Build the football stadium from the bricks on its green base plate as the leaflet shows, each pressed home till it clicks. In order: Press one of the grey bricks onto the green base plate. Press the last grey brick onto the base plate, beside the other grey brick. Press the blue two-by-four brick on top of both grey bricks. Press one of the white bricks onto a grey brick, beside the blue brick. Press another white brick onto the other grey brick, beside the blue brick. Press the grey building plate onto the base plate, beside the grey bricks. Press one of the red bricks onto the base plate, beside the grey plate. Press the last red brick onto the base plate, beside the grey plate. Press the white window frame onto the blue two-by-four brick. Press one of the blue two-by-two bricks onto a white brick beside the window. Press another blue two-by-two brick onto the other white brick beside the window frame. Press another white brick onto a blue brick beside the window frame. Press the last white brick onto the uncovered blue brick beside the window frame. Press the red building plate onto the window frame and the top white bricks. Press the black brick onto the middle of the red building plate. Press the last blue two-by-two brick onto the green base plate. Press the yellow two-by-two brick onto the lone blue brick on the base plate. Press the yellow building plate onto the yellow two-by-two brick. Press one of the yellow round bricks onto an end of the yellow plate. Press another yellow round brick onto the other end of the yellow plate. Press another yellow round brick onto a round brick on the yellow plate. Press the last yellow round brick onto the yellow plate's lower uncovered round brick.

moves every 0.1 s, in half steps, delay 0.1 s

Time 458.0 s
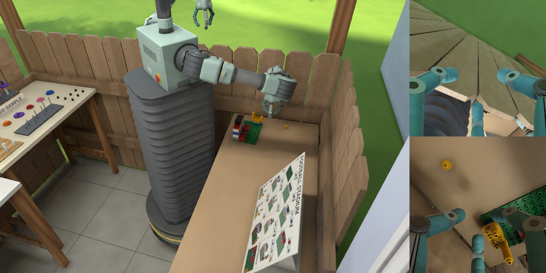C539 R588729572500600500402500481040t500473646i524514646m476514646e577649506 L497633664500600500574500567060t500538646i533481647m467481647e441603696

R604546468
R571532477
R537518489
R513508496
hold
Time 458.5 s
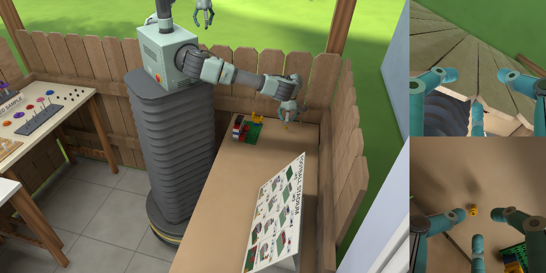C539 R607737567500600499402500479040t500473646i524514646m476514646e576652508 L497633664500600500574500567060t500538646i533481647m467481647e441603696

hold
hold
hold
R500522504t500504500i496497500m503498500
R503542510503500501500
R501552511m503498500
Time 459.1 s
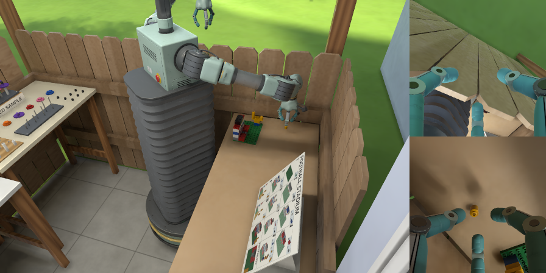C539 R607737567500600499402500479038t500474646i524514646m476514646e576652509 L497633664500600500574500567060t500538646i533481647m467481647e441603696

R503544505t500500501i499500500m501499500
R498530501t500503499i495498498m504498498
R499518498t500502500i498499500m502499500
Rt500504499i495497499m504497499
Rt500507497i491494496m509495496
